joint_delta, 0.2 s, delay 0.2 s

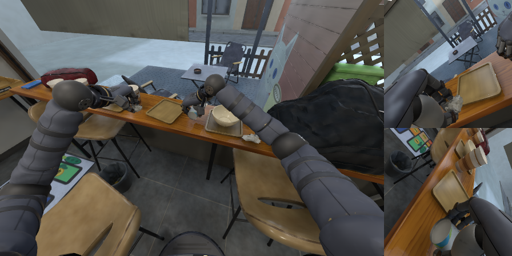R joints 68 17 -55 84 56 -74 -19, 636 -4 1093, 29 -14 -95, 39 92 -2, 52, tips 16 11 124, 21 77 126, 4 80 125, -12 77 122, -28 75 109. L joints 44 45 -19 123 43 -84 28, 564 236 1185, 35 -7 -93, -91 19 -36, 10, tips 14 -30 125, 21 -58 126, 3 -50 127, -13 -47 122, -27 -49 109. Torso joints 780. Base. Head 0 45. Camera 132 1 1494, 71 0 -71, 0 -100 0

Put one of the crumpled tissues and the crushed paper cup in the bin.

R521564563602498439624484t499508500i500494499m500496500r500500500l500498500 L500500500500500500500490t501492498i500505498m501505497r500500500l500499500 B500500500
